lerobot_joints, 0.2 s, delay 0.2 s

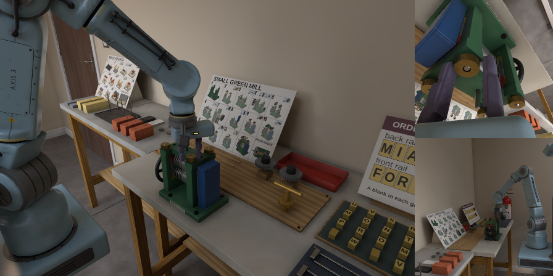R joints 59 13 33 122 -25 56 -99, 387 -193 1033, -1 0 -100, -90 45 1, 32. Torso joints 518. Base. Camera 0 -670 1369, 64 64 -42, 71 -71 -1
{"j1.pos": 58.7, "j2.pos": 13.4, "j3.pos": 32.6, "j4.pos": 121.6, "j5.pos": -24.5, "j6.pos": 56.0, "j7.pos": -98.7, "grip.pos": 45, "t1.pos": 517.9, "forward.pos": 0.0, "left.pos": 0.0, "turn_left.pos": 0.0}

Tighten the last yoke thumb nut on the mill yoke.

{"j1.pos": 66.2, "j2.pos": 15.3, "j3.pos": 40.2, "j4.pos": 120.6, "j5.pos": -28.2, "j6.pos": 56.6, "j7.pos": -144.1, "grip.pos": 45, "t1.pos": 517.8, "forward.pos": 0.0, "left.pos": 0.0, "turn_left.pos": 0.0}
